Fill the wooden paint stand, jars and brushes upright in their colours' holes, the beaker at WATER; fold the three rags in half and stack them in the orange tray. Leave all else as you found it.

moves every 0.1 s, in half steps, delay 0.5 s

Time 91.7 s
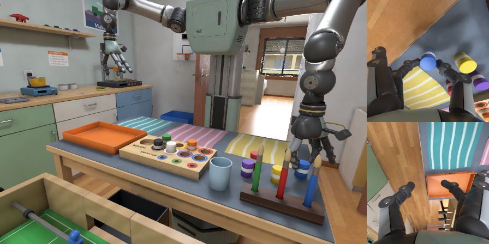C517 R409512499500600500589500454056t500462645i523599632m500536647r477599632e407413569 L586567376505600501405505469029t500524644i523413641m500478646r477413641e622446418

L426480518i500503501r500503501
L418494517
L416498518
L416498520i500501501r500501501
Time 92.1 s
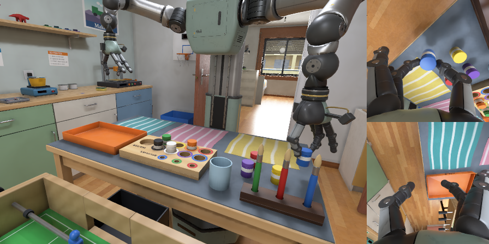C517 R409512499500600500589500454056t500462645i523599632m500536647r477599632e407413569 L585556377504600501405505469029t500524644i523417643m500478646r477417643e626441419

L417498522
L416498520
L416498520
L418498519e425500485
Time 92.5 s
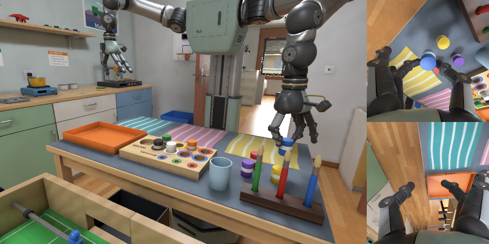C517 R409512499500600500589500454056t500462645i523599632m500536647r477599632e407413569 L571551380505600501405505469029t500524644i523421645m500478646r477421645e619440416

L418498519
L416496518
L418498519
L416498520
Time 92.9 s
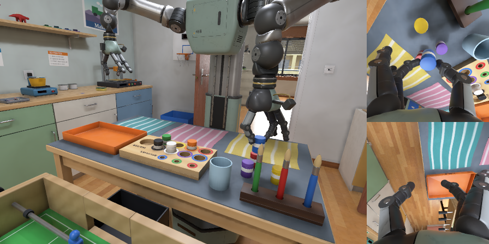C517 R409512499500600500589500454056t500462645i523599632m500536647r477599632e407413569 L552551384505600501405505469029t500524644i523422645m500478646r477422645e606441412

L420498519
L430506517
L444520514
L465532509
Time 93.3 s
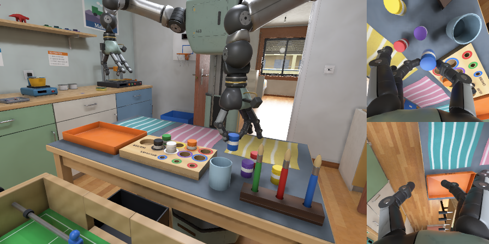C517 R409512499500600500589500454056t500462645i523599632m500536647r477599632e407413569 L534551388505600502405505469029t500524644i523422646m500478646r477422646e591441409

L487536505
L500530502
L504520501
L504510499
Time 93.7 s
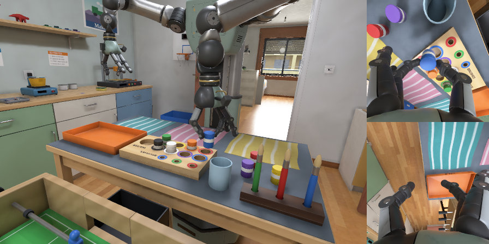C517 R409512499500600500589500454056t500462645i523599632m500536647r477599632e407413569 L517552391505600502405505469029t500524644i523422646m500478646r477422646e576443410

hold
hold
hold
hold
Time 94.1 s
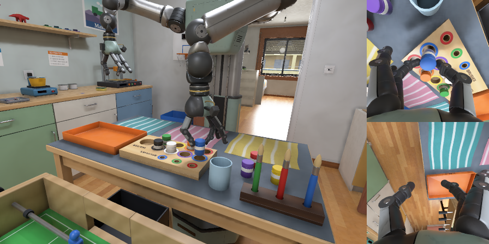C517 R409512499500600500589500454056t500462645i523599632m500536647r477599632e407413569 L512559393505600502405505469029t500524644i523422646m500478646r477422646e569448411

L502498502
L504498501
hold
hold
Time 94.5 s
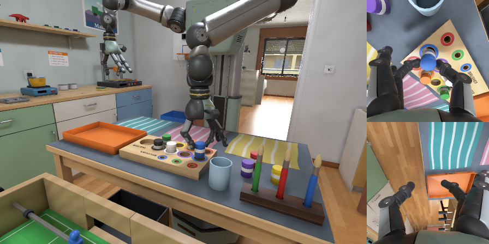C517 R409512499500600500589500454056t500462645i523599632m500536647r477599632e407413569 L512561392505600502405505469029t500524644i523422646m500478646r477422646e569449411

hold
L502500500
hold
L502504500
L502506500
L502508502
L502506502
L502504502
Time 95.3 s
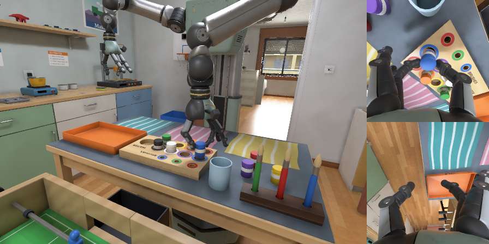C517 R409512499500600500589500454056t500462645i523599632m500536647r477599632e407413569 L512561392505600501405505469029t500524644i523422646m500478646r477422646e569449411

L500502502
hold
hold
hold
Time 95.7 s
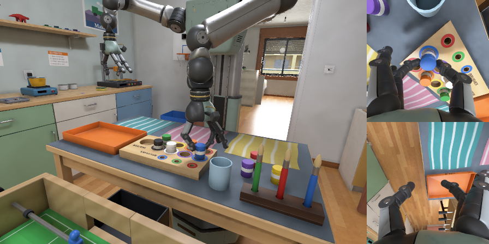C517 R409512499500600500589500454056t500462645i523599632m500536647r477599632e407413569 L512562392505600502405505469029t500524644i523422646m500478646r477422646e569450412

L502500502
L502502502
L502506502
L502508502
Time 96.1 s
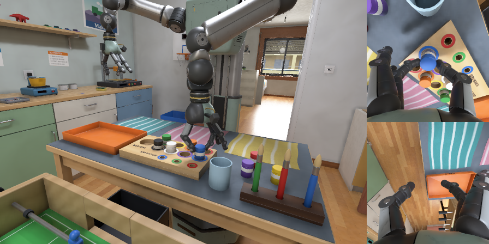C517 R409512499500600500589500454056t500462645i523599632m500536647r477599632e407413569 L512563392505600502405505469029t500524644i523422646m500478646r477422646e568451412

L502508502
L502508502
L502506502
L502504502
hold
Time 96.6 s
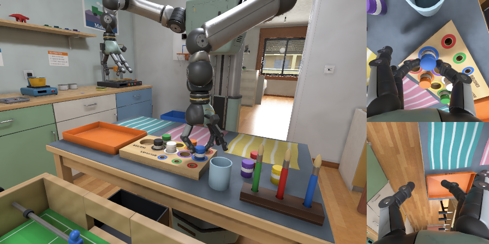C517 R409512499500600500589500454056t500462645i523599632m500536647r477599632e407413569 L512564392505600502405505469029t500524644i523422646m500478646r477422646e568451412

hold
Lt500504500i500495497m500496500r500495497
Lt500507500i500492496r500492496
Lt500508500i500492496m500497499r500492496
